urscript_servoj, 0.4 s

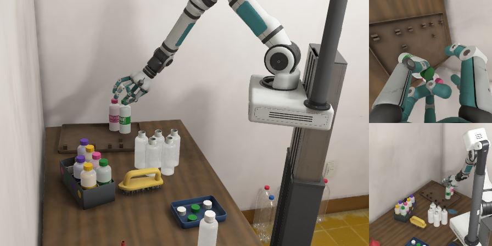R joints 16 40 109 96 24 -56, 692 -76 183, 60 25 -76, 58 -79 20, 50, tips 0 -19 147, 55 -17 147, 34 46 146, -15 17 148, 20 6 93. Torso joints 889. Base. Camera 226 1565 854, 11 -90 -41, -99 -15 6
servoj([0.2827, 0.7002, 1.8995, 1.6758, 0.4235, -0.9779])
rq_move(174)
set_thumb([0.000, -0.019, 0.147])
set_index([0.055, -0.017, 0.147])
set_middle([0.034, 0.046, 0.146])
set_ring([-0.015, 0.017, 0.148])
set_little([0.020, 0.006, 0.093])
set_torso([0.889])
set_base([0.000, 0.000, 0.0000])

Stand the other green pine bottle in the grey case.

servoj([0.2826, 0.6873, 1.9009, 1.6473, 0.4226, -0.9464])
rq_move(199)
set_thumb([0.000, -0.010, 0.142])
set_index([0.055, -0.018, 0.147])
set_middle([0.033, 0.046, 0.146])
set_ring([-0.008, 0.004, 0.141])
set_little([0.020, 0.006, 0.092])
